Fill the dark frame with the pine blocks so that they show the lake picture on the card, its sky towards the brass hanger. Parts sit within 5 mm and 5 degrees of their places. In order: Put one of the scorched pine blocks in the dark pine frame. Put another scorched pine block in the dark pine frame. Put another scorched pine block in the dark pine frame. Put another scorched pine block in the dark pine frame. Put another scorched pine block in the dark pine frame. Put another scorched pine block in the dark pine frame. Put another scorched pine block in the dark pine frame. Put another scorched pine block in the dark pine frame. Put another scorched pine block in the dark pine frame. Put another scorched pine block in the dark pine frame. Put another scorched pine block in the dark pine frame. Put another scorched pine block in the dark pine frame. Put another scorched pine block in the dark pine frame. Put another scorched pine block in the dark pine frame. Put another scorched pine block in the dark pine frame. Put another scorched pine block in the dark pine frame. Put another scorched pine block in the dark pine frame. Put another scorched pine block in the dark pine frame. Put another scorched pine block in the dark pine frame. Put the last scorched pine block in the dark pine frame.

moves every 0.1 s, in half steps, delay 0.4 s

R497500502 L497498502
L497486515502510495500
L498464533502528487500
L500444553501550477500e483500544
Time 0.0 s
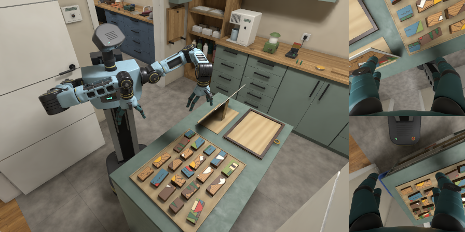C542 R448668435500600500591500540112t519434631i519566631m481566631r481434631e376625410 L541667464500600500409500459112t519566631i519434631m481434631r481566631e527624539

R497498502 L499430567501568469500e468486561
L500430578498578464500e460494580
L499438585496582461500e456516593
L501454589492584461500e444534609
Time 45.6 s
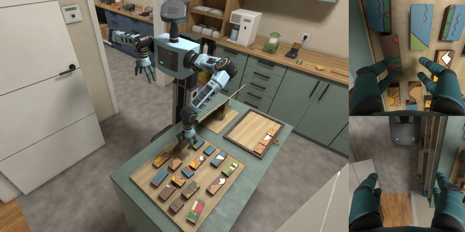C542 R457654517500600500574500433112t519434631i519566631m481566631r481434631e405612572 L520713432502600500574498432048t519532630i519468631m481468631r481532631e567615474

L499498503
hold
hold
hold
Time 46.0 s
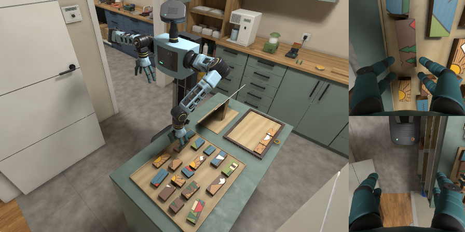C542 R457654517500600500574500433112t519434631i519566631m481566631r481434631e405612572 L511714433501600500574499432048t519532630i519468631m481468631r481532631e560614472

B503500500
B512499500
B525498501
B536497501
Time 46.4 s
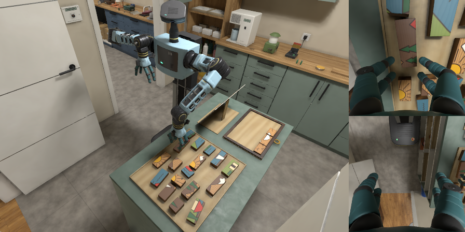C542 R457654517500600500574500433112t519434631i519566631m481566631r481434631e405612572 L510714433500600500574500432048t519532630i519468631m481468631r481532631e560614472

B544497501
B548497500
B546497501
B540497501
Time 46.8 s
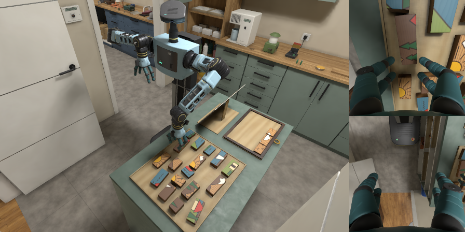C542 R455653515499600500574500433112t519434631i519566631m481566631r481434631e402612569 L508713431500600499574500432048t519532630i519468631m481468631r481532631e556614469

B530497501
B517498500
hold
hold
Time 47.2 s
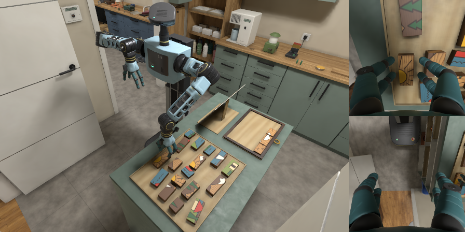C542 R440654500500600501574500433112t519434631i519566631m481566631r481434631e389612556 L494714416500600500574500432048t519532630i519468631m481468631r481532631e543614456

hold
hold
hold
hold
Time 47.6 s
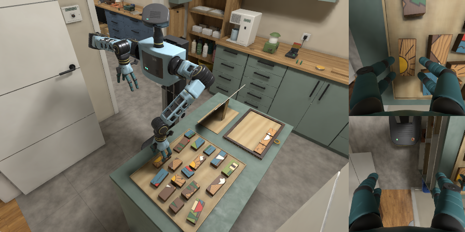C542 R434654495500600500575500433112t519434631i519566631m481566631r481434631e382611550 L488714411500600500574500433048t519532630i519468631m481468631r481532631e538614451

hold
hold
hold
hold
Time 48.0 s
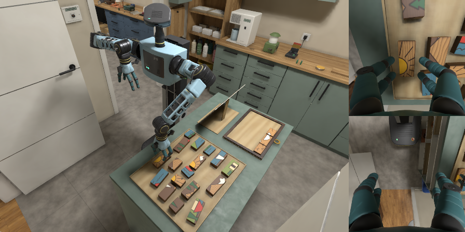C542 R435654496500600500575500433112t519434631i519566631m481566631r481434631e383612550 L489714411500600500574500433048t519532630i519468631m481468631r481532631e538614451

hold
L501530502t500503500i500498500m500497500r500503500
L501558502500498500500
L501566502i500498500
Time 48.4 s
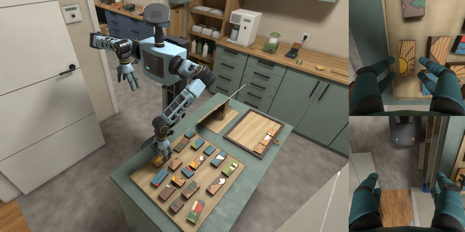C542 R435654496500600500575500433112t519434631i519566631m481566631r481434631e383612550 L489713412500600500574500433048t519532630i519468631m481468631r481532631e538614451

L501552502
hold
hold
hold
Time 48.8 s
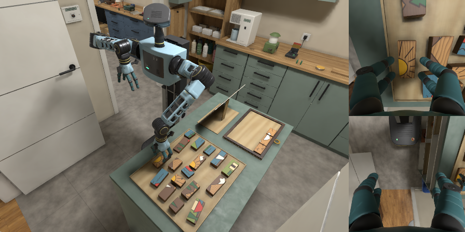C542 R435654496500600500575500433112t519434631i519566631m481566631r481434631e383612550 L489717411500600500574500433051t519534630i519467631m481466631r481533631e536615450

hold
hold
hold
hold
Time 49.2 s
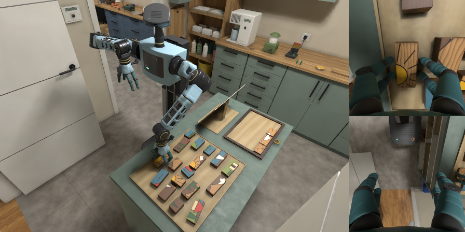C542 R435654495500600500575500433112t519434631i519566631m481566631r481434631e383612550 L489724411500600500574500433052t519534630i519466631m481465631r481534631e534618448

L499500503t500495500i500505500m500505500r500495500
hold
Li500505500m500505500
Lt500496500i500505500m500505500r500495500
L501492502t500496500i500505500m500505500r500495500
L502484503t500500501i500501500m500501500r500500501
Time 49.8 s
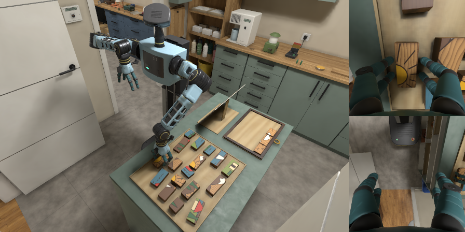C542 R435654496500600500575500433112t519434631i519566631m481566631r481434631e383612550 L489724411500600500574500433051t519534631i519467631m481466631r481534631e534618448

L502462503t500497500i500506499m500506499r500495499
L511442508t500493498i500512497m500512497r500488497
L552432519t500490497i500516496m500515496r500484496
L596436533
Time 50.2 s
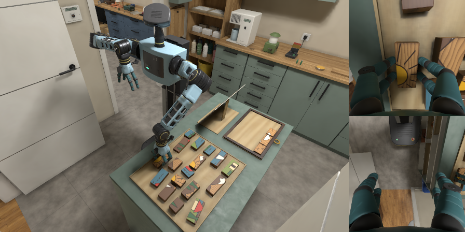C542 R435654496500600500575500433112t519434631i519566631m481566631r481434631e383612550 L489724411500600500574500433042t519529631i519471631m481471631r481529631e533618448

L635454549
L655476560e624480579
L663492567e590458583
L668500567
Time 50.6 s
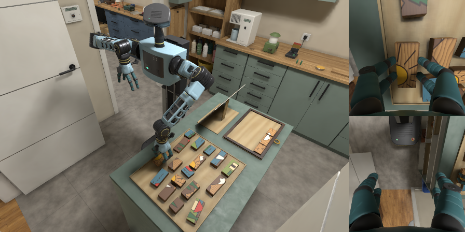C542 R434654496500600500575500433112t519434631i519566631m481566631r481434631e383612550 L490717412500600500574500433040t519528630i519472631m481472631r481528631e538615451

L672500562
L677498559
L681498553
L684498546501498497500
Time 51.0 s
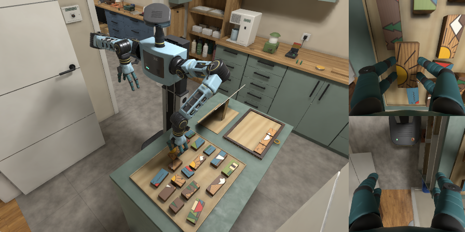C542 R435654496500600500575500433112t519434631i519566631m481566631r481434631e383612550 L513711419499600499574500433039t519528630i519472631m481472631r481528631e558611462

L684498539
L685498532
L684496526
L685498523
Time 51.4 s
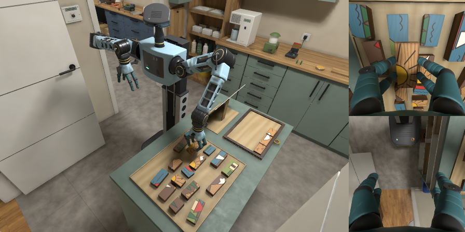C542 R434654496500600500575500433112t519434631i519566631m481566631r481434631e382612550 L539711427499600499574500433039t519528630i519472631m481472631r481528631e564601475

L686498518
L687498515501498497500
L687498510
L686498509e536570503
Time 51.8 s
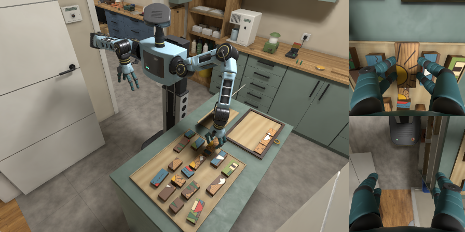C542 R435654496500600500575500433112t519434631i519566631m481566631r481434631e383612550 L567712432499600500575500434039t519528630i519472631m481472631r481528631e571600485

L682496506e532582491
L674496504
L648496502
L616496502
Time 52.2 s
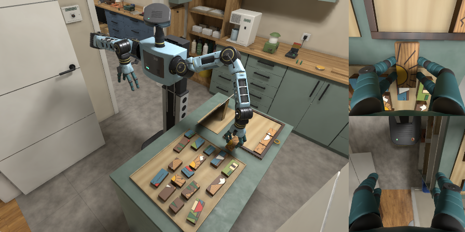C542 R435654496500600500575500433112t519434631i519566631m481566631r481434631e382612550 L596712434499600500575501434039t519528630i519472631m481472631r481528631e577607490

L572496501
hold
hold
hold
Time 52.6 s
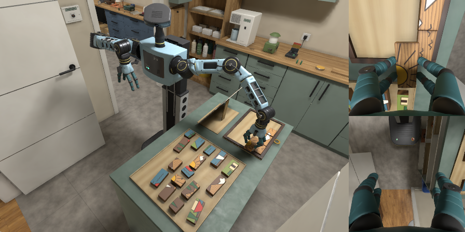C542 R435654496500600500575500433112t519434631i519566631m481566631r481434631e382612550 L623712435498600500576502434039t519528630i519472631m481472631r481528631e581620488

L502496503
hold
hold
B494500500
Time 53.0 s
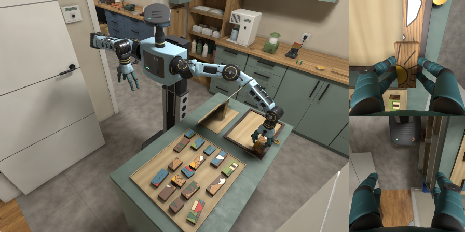C542 R435654496500600500575500433112t519434631i519566631m481566631r481434631e382612551 L631712435499600500575501434039t519528630i519472631m481472631r481528631e581627484

B482500500
B468501500
B457501500
B447501500
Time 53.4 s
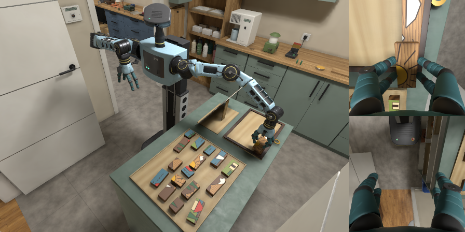C542 R435654496500600500575500433112t519434631i519566631m481566631r481434631e382612550 L632712435500600500575500434039t519528630i519472631m481472631r481528631e581627484

B439501500
B434501499
B432501499
B433501500
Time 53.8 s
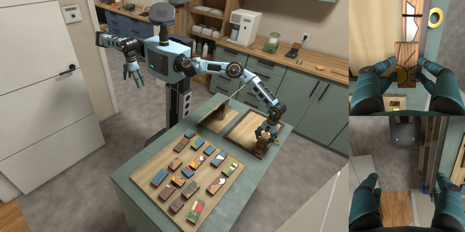C542 R444654506500600500575500433112t519434631i519566631m481566631r481434631e390612559 L641711445500600500575500434039t519528630i519472631m481472631r481528631e589627493

B436501500
B443501500
B452501500
B463501500
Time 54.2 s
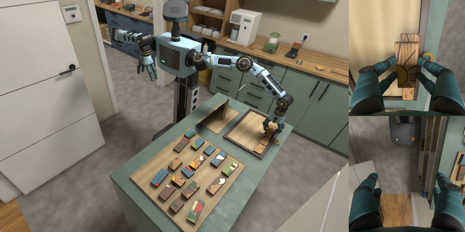C542 R462654526500600500574500433112t519434631i519566631m481566631r481434631e408612578 L659711464500600500575500434039t519528630i519472631m481472631r481528631e606627512

B475501500
B489501500
hold
hold
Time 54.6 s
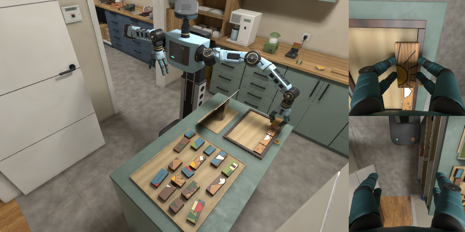C542 R478654543500600500574500433112t519434631i519566631m481566631r481434631e424612595 L675711481500600500575500434039t519528630i519472631m481472631r481528631e622627529

hold
hold
hold
hold
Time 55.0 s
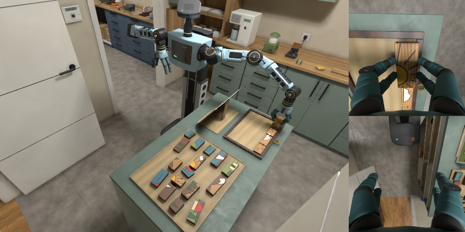C542 R481654545500600500574500433112t519434631i519566631m481566631r481434631e428612600 L678712484500600500575500434039t519528630i519472631m481472631r481528631e627627533

hold
hold
hold
hold
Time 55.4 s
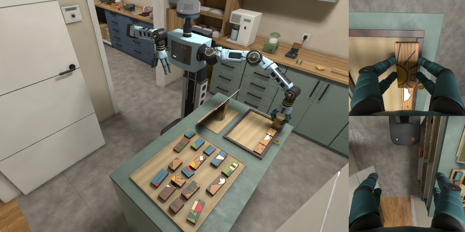C542 R480654545500600500574500433112t519434631i519566631m481566631r481434631e428612600 L678711484500600500575500434039t519528630i519472631m481472631r481528631e627627533

hold
L502512508498502501500
L504528511
L504536511498502501500
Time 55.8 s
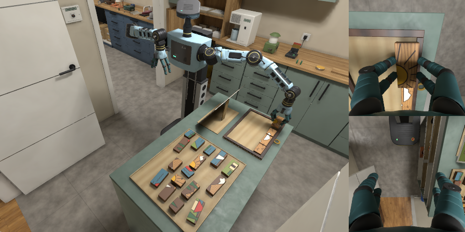C542 R480654545500600500574500433112t519434631i519566631m481566631r481434631e428612600 L677711483500600500575500434039t519528630i519472631m481472631r481528631e627627533

L502536508498502501500
L497532502
L495530498
L494528497
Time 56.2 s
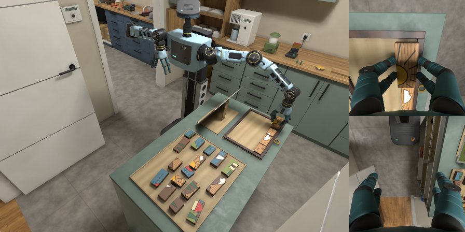C542 R480654545500600500574500433112t519434631i519566631m481566631r481434631e428612600 L678714484500600500575500434039t519528630i519472631m481472631r481528631e627628533

L495524498
L501518497
L503512496
L503508496
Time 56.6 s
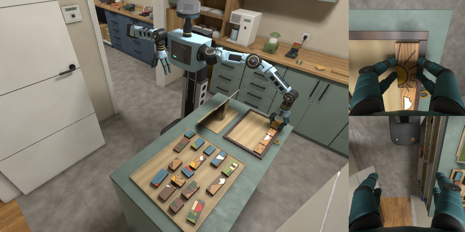C542 R480654545500600500574500433112t519434631i519566631m481566631r481434631e428612600 L678720484499600499574500433039t519528630i519472631m481472631r481528631e627631532

hold
L500500500
hold
hold
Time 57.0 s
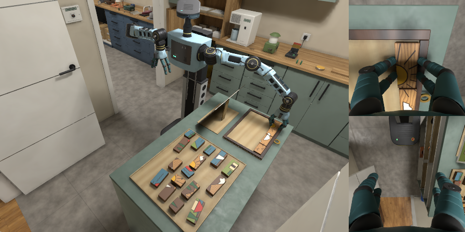C542 R480654545500600500574500433112t519434631i519566631m481566631r481434631e428612600 L678723484499600499574500433039t519528630i519472631m481472631r481528631e626635530

hold
Lt500494499i500512497m500511497r500489497
L497496502t500498499i500504499m500504499r500496499
L497494502t500501500i500499500m500499500r500501500
L497490502t500503500i500497500m500497500r500503500
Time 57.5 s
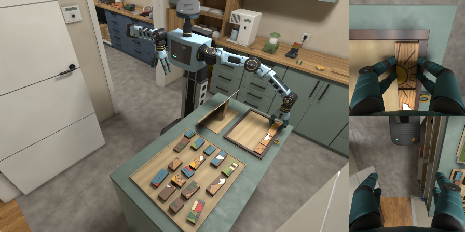C542 R480654545500600500574500433112t519434631i519566631m481566631r481434631e428612600 L678723483500600499574500433039t519527630i519472631m481472631r481527631e626636529

L497478504t500503500r500503500
L497466506
L495456516i500498500m500499500r500502500
L491452528t500501501m500499500
L483458551500504500500i500499500
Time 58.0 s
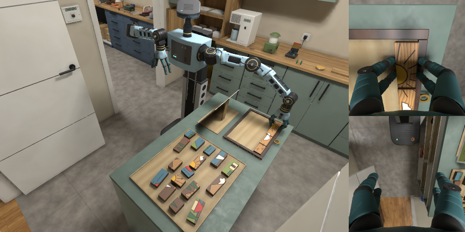C542 R480654545500600500574500433112t519434631i519566631m481566631r481434631e428612600 L678723483499600499574500433044t519530630i519469631m481469631r481530631e626635530

L476468568500508500500
L472480573500510500500
L474488565
L481494545501506502500
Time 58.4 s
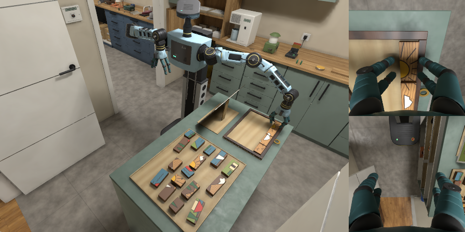C542 R480654545500600500574500433112t519434631i519566631m481566631r481434631e428612600 L678717485500600499574500433048t519532631i519468631m481468631r481531631e627630533

Lt500501500
hold
hold
hold
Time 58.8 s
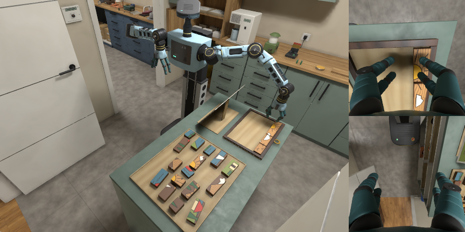C542 R480654545500600500574500433112t519434631i519566631m481566631r481434631e428612600 L674713495501600499571499430048t519532631i519468631m481468631r481532631e628619542

hold
hold
B503500500
B508500500
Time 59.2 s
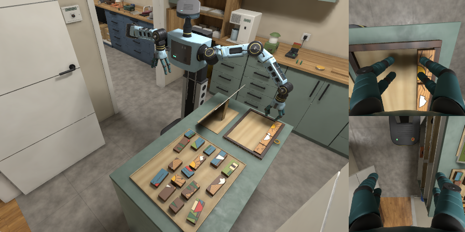C542 R480654545500600500574500433112t519434631i519566631m481566631r481434631e428612600 L673713497500600500571500429049t519533631i519468631m481468631r481532631e628617544

B514500500
B519500500
B525500500
B531499500
B536499500
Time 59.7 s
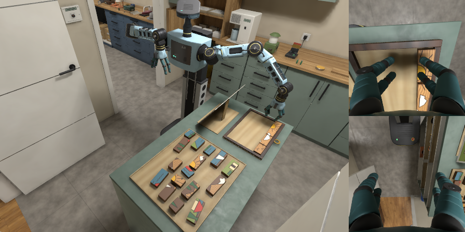C542 R480654544500600500574500433112t519434631i519566631m481566631r481434631e427612599 L673713497499600500571500429049t519533631i519468631m481468631r481532631e627617543

B541499500
B546500500
B550500500
B554500501
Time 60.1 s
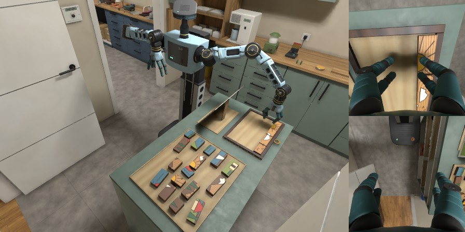C542 R473654537500600500574500433112t519434631i519566631m481566631r481434631e421612592 L666713489499600500571500429049t519533631i519468631m481468631r481532631e621617536

B557499501
B561499500
B563499500
B566500500
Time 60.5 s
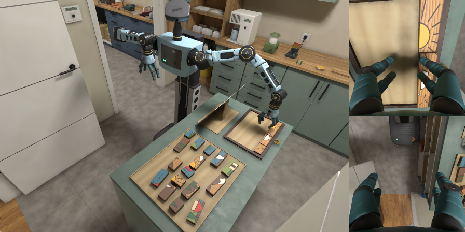C542 R461654524500600500574500433112t519434631i519566631m481566631r481434631e409612578 L654713476500600500571500429049t519533631i519468631m481468631r481532631e609617522

B568500500
B569499500
B570499501
B570499501
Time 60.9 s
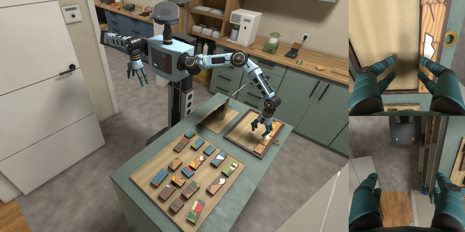C542 R444654506500600500575500433112t519434631i519566631m481566631r481434631e392612560 L637713458500600500571500429049t519533631i519468631m481468631r481532631e592617505

B570499500
B569499500
B568499500
B566499500
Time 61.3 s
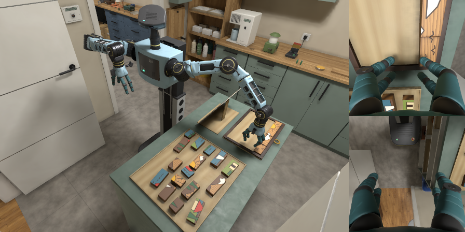C542 R426654484500600500575500433112t519434631i519566631m481566631r481434631e373612539 L618714437500600500571500429049t519533631i519468631m481468631r481532631e574617484

B564499500
B562500500
B559500500
B555500500
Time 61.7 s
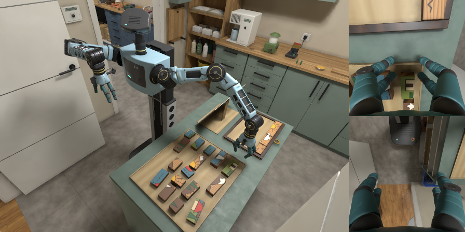C542 R406654463500600500575500433112t519434631i519566631m481566631r481434631e354612518 L599713416500600500571500429049t519533631i519468631m481468631r481532631e554617463

B551499501
B547499501
B542500500
B537500500
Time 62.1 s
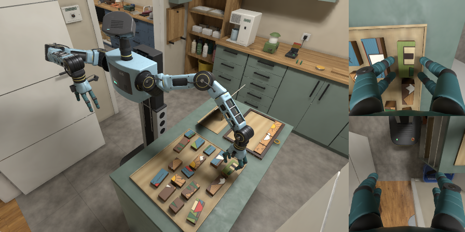C542 R389654445500600500575500433112t519434631i519566631m481566631r481434631e337612499 L582713397500600500571500429049t519533631i519468631m481468631r481532631e537617444

B532500500
B527499500
B521500500
B515500500
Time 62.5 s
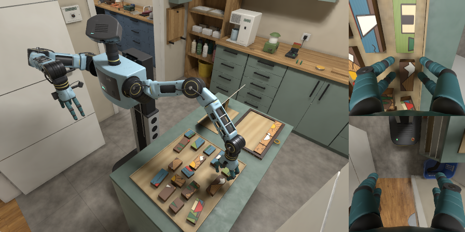C542 R376654430500600500575500434112t519434631i519566631m481566631r481434631e324612485 L569713383500600500571500429049t519533631i519468631m481468631r481532631e524617430

B509500500
hold
hold
L500504504t500501500i500499500m500498500r500502500
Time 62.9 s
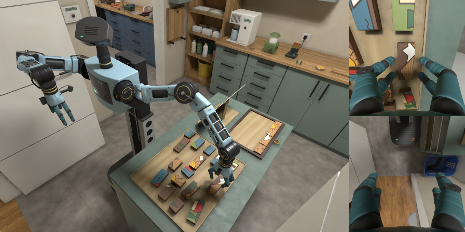C542 R368654421500600500575500434112t519434631i519566631m481566631r481434631e316612476 L561713375500600500571500429049t519533631i519468631m481468631r481532631e517617422

L498530505t500502500i500498500m500497500r500503500
L497558506500502500500
L497564506
L498550505i500499500
